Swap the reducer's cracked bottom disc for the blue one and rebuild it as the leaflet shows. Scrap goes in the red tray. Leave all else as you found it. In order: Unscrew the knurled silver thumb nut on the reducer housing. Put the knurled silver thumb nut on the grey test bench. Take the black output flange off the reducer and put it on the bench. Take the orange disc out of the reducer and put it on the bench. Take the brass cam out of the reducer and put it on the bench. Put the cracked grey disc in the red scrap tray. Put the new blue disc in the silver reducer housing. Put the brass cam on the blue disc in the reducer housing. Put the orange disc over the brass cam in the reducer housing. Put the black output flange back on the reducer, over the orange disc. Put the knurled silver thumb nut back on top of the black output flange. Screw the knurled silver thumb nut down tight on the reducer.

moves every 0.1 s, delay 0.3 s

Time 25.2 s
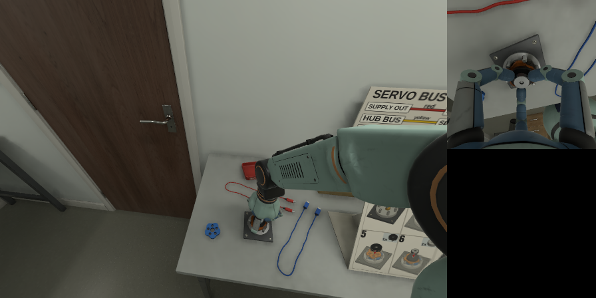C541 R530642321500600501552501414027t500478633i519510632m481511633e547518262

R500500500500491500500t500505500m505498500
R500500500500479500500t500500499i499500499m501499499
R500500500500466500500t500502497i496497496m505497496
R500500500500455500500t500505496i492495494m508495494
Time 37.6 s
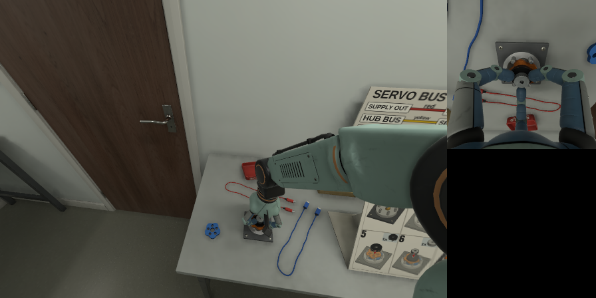C541 R536643324500600501426500567027t500478632i519511632m481511633e552519264

R500500499500558500500
R500500500500558500500
R500500500500558500500
R500500500500558500500
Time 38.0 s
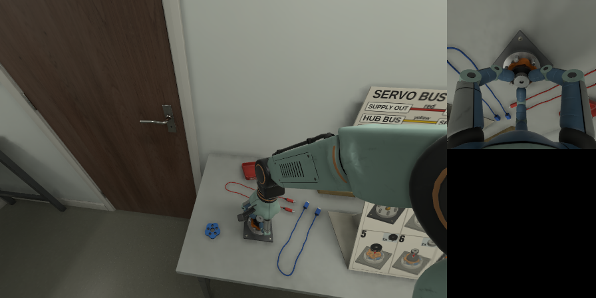C541 R530641321500600500502500600027t500478632i519511632m481511633e547517262

R500500500500557500500
R500500500500557500500
R500500500500557500500
R500500500500557500500
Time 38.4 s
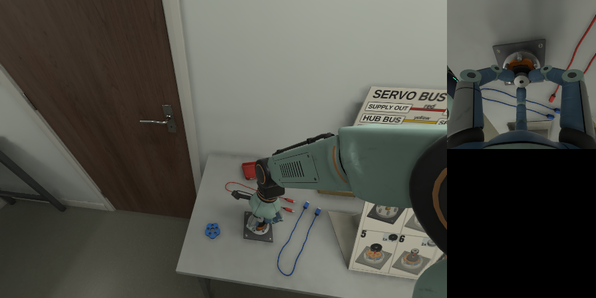C541 R530641321500600500578500563027t500478632i519511632m481511633e547517262

R500500500500557500500
R500500500500556500500
R500500500500556500500
R500500500500545500500
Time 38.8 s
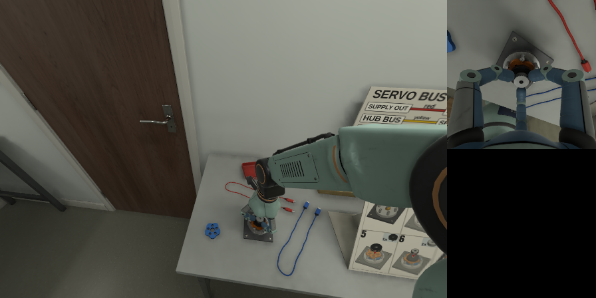C541 R530641321500600500598500482027t500478632i519511632m481511633e547518262

R500500500500532499500
R500500500500518499500
R499500500500506500500
hold
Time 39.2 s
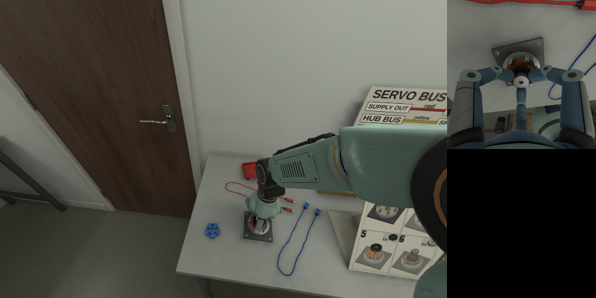C541 R530641321500600500560501420027t500478632i519511632m481511633e547517261

hold
R500500500500496500500t500505500i496498500m505498500
R500500500500490500500
R500500500500478500500i496498500
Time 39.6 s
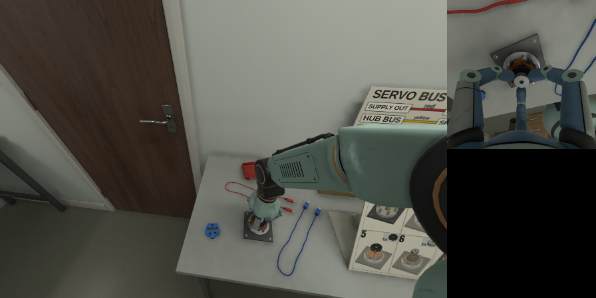C541 R530641321500600500552500414027t500478632i519511632m481511633e547517261

R500500500500466500500t500499500i499500500m501499499
R500500500500455500500t500501498i496497497m504498496
R500500500500447500500t500504497i493495495m508496495
R500500500500443500500t500506496i492494494m509496494
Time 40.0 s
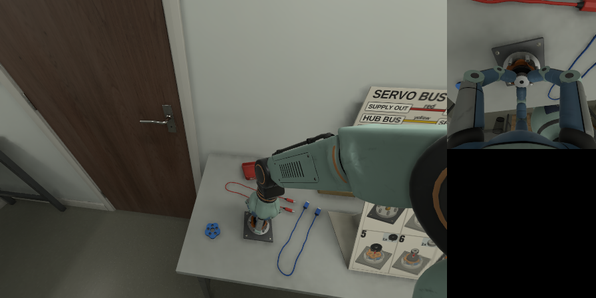C541 R530641321500600500576500435021t500481633i516510633m484509633e547517261

R500500500500442500500
R500500500500444501500i493494495
R500499500500443501500t500505498
R500499500500443500500
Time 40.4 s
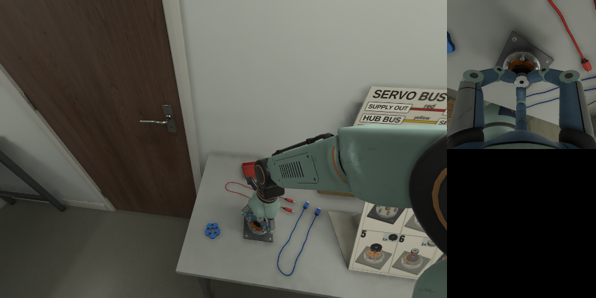C541 R530641321500600500599500512019t500482631i515510632m485508632e547517261

R500500500500444500500
R500500500500443500500
R500499500500444500500
R500499500500442500500
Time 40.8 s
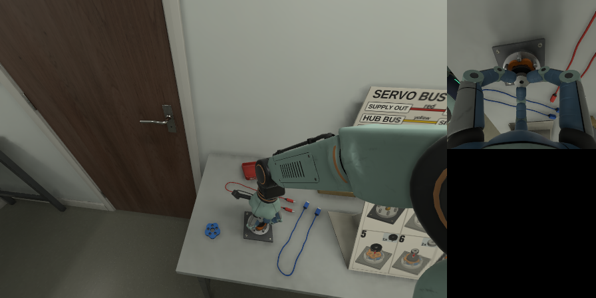C541 R530641321500600500564500577019t500482632i516509632m485508632e547517261

R500500500500442500500
R500500500500444500500
R500499500500444500500
R500499499500443500500
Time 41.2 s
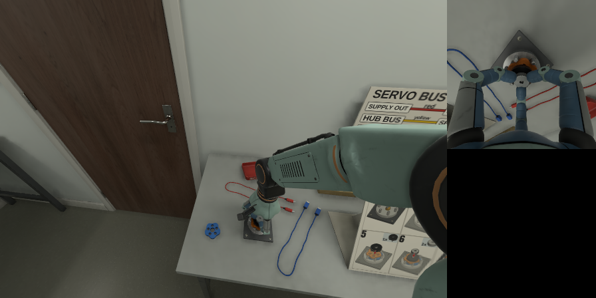C541 R530641321500600500483500598019t500482632i516509632m485508632e547518261

R500500499500443500500
R500500499500442500500
R500499499500443500500
R500499499500443500500
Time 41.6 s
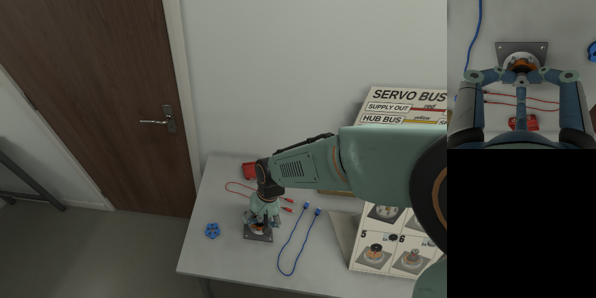C541 R530641321500600500414500552019t500482632i516509632m485508632e547518261

R500500499500442500500
R500500499500442500500
R500500500500443500500t500505497i493494495m508497496
R500500500500444500500
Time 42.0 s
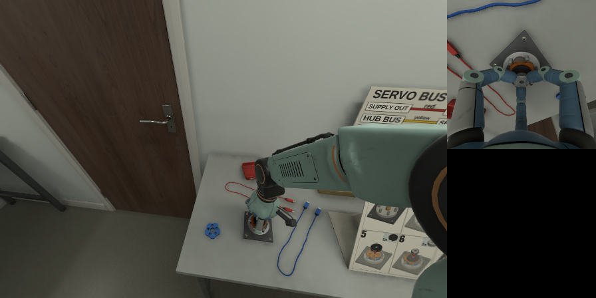C541 R530641321500600500405500468019t500482632i515509632m485508632e547518261

R500499499500445500500
R501499500500455500500
R501500500500468500500
R500500500500482501500
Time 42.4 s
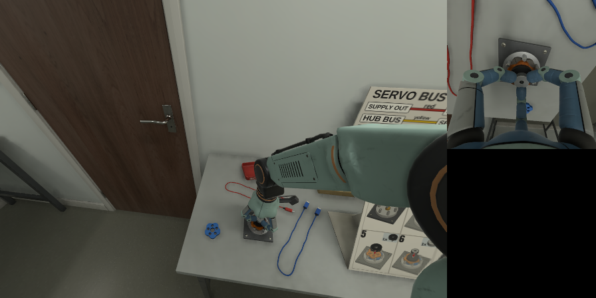C541 R535643324500600500462500407019t500482632i516509632m485508632e552519264

R500500500500494501500
hold
hold
R501500500500504500500t500503498i496497497m504498498
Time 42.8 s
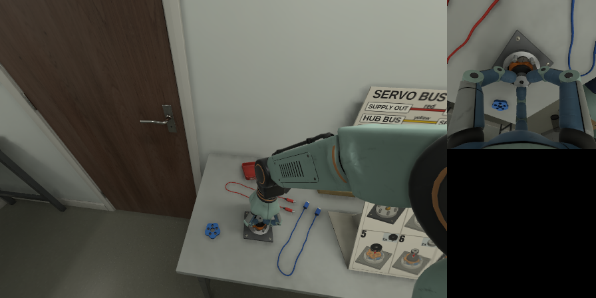C541 R536643324500600500502500400019t500482632i516509632m485508632e552519264

R501500500500510500500t500501500i499500500m501500500
R500500500500521500500t500498500i502501500m498501500
R500500500500533500500t500497500i502502500m498501500
R500500500500546500500
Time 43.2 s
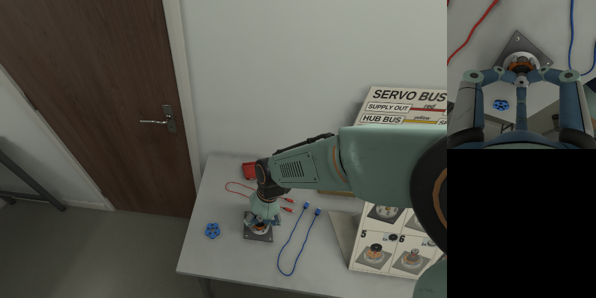C541 R536643324500600500496500400020t500482632i516509632m485509632e552519264

R500500500500554500500i501501500
R500500500500556500500
R500500500500557500500
R500500500499556500500
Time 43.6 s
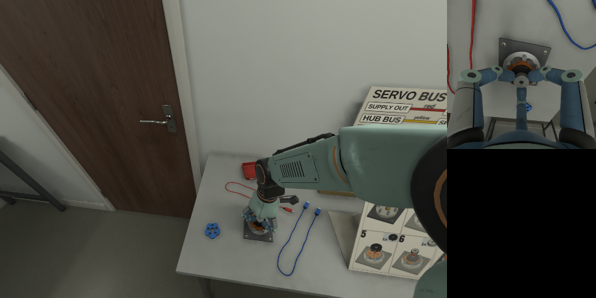C541 R530641321500600500446500416025t500479632i518510632m483510632e547517261

R500500500499558500500
R500500500500556500500
R500500500500557500500
R500500500500557500500
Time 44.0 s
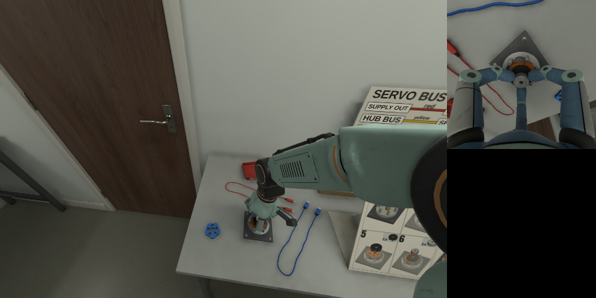C541 R536642324500600500401500488025t500479632i518510632m483510632e552519264

R500500500500557500500
R500500500500556500500
R500500500499557500500
R500500500500557500500
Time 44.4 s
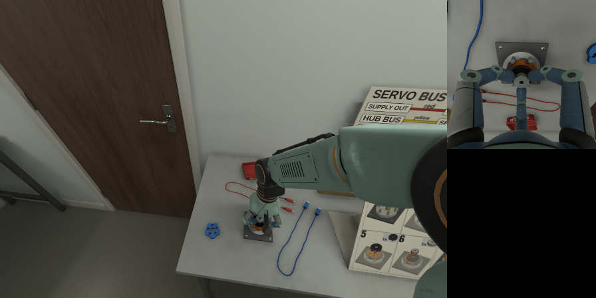C541 R536642324500600500426500567025t500479632i518510632m483510632e552519264

R500500500500556500500
R500500500500557500500
R500500500500557500500m499500500
R500500500500557500500
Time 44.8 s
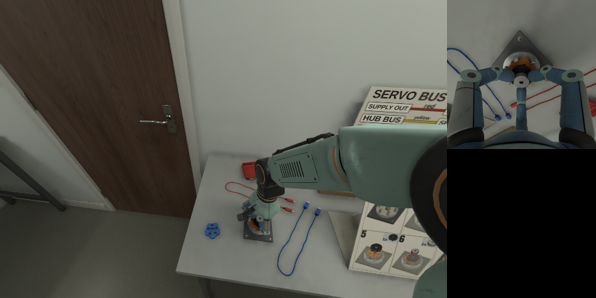C541 R530641321500600500503500600025t500479632i518510632m482510632e547517261

R500500500500557500500
R500500500500557500500m499501500
R500500500500557500500t500499501
R500500500500558500500
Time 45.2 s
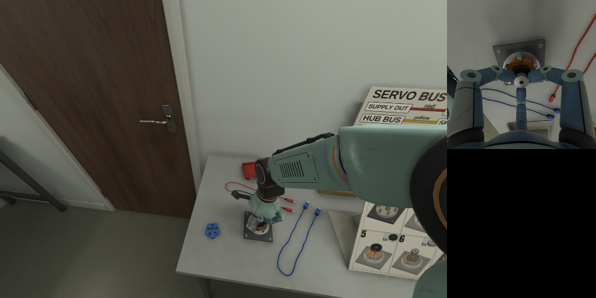C541 R530641321500600500578500563026t500479632i518510632m482510633e547517261

R500500500500557500500
R500500500500556500500
R500500499500555500500
R500500499500546500500
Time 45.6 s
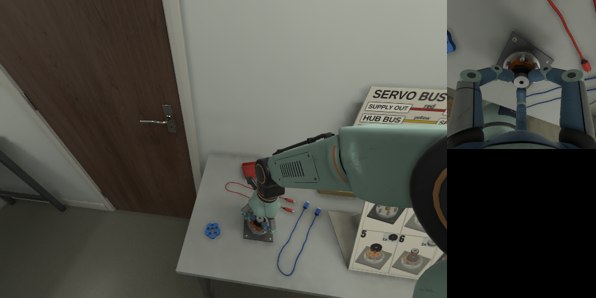C541 R530641321500600500598500481027t500478632i518510632m481511633e547517261

R500500500500533500500
R500500501500518499500
hold
hold
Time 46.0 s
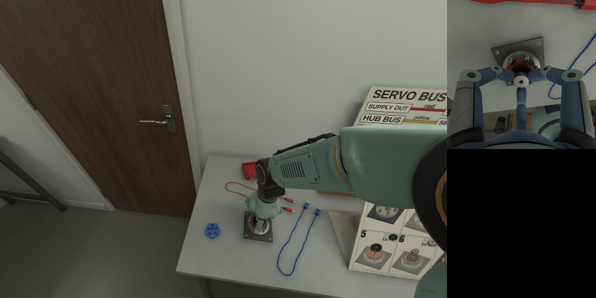C541 R536642323499600500560501420027t500478633i518510632m481511633e552519264

hold
R500500500500496500500t500505500i496498500m504498500
R500500500500491500500
R500500500500479500500t500505500m504498500
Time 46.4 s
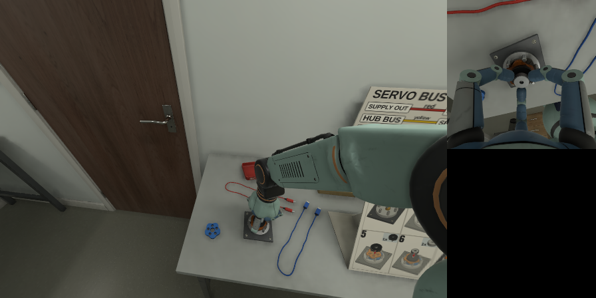C541 R530641321500600500552500414027t500478633i518510632m481511633e547517261

R500500500500466500500t500500499i499500499m501499499
R500500499500455500500t500502498i496497497m504498497
R500500499500447501500t500505496i493495495m508496494
R500500500500444501500t500507496i491494494m509496494
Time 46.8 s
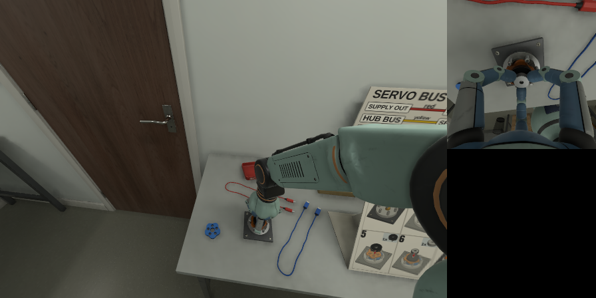C541 R530641321500600501571500429022t500481633i516510633m483509633e547517261

R500500500500442500500
R500499500500442500500i493494495m508497496
R500499500500444500500t500505497i493493495
R500500500500443500500
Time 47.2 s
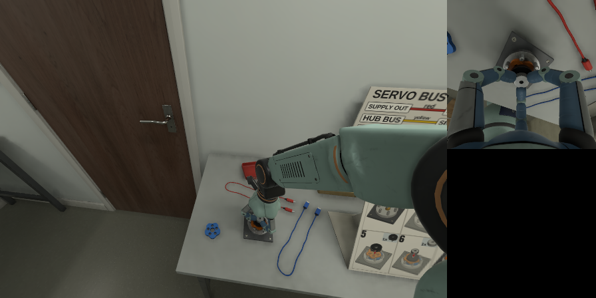C541 R530641321500600500600500501019t500482632i515510632m485508631e547517261

R500500500500444500500
R500499500500444500500
R500499500500443500500
R500500500500443500500
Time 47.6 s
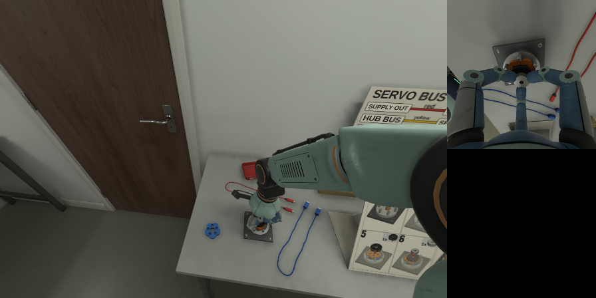C541 R530641321500600500564500577019t500482632i515510632m485508632e547517261

R500500500500442500500
R500499499500444500500
R500500499500443500500
R500500499500442500500
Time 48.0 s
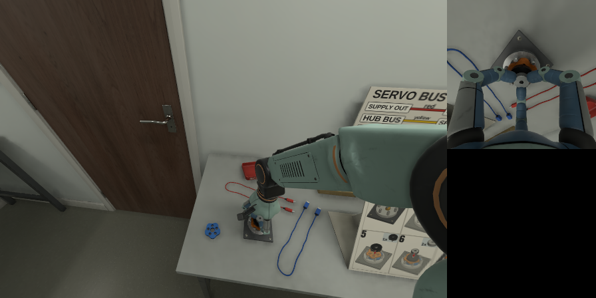C541 R530641321500600500483500599019t500482632i515509632m485508632e547517261

R500499500500443500500
R500500500500443500500
R500500500500443500500
R500500500500443500500
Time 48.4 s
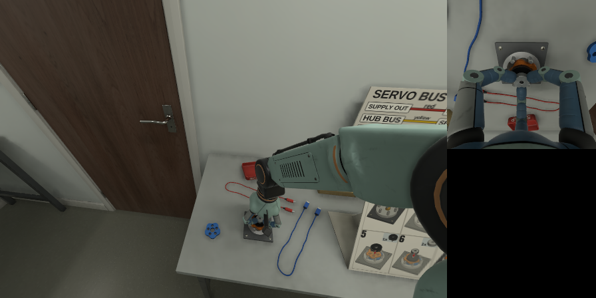C541 R530641321500600500409500541019t500482632i516509632m485509632e547517261

R500500500500443500500
R500500499500444500500
R500500499500443500500
R500500500500443500500
